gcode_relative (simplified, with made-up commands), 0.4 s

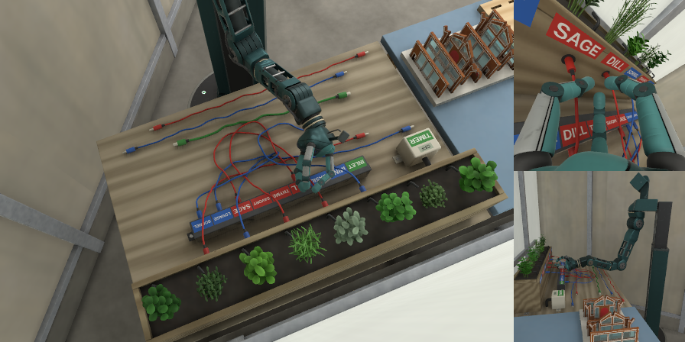R 615 270 139, 98 -15 -9, -13 -97 21, 18, tips 0 -17 152, 15 9 152, -15 9 153. Base. Camera 938 197 1057, -36 -6 -93, -6 100 -4

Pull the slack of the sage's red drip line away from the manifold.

G91 G1 X-53.5 Y79.8 Z-33.0 A23.5 B19.8 C17.5 S17.9
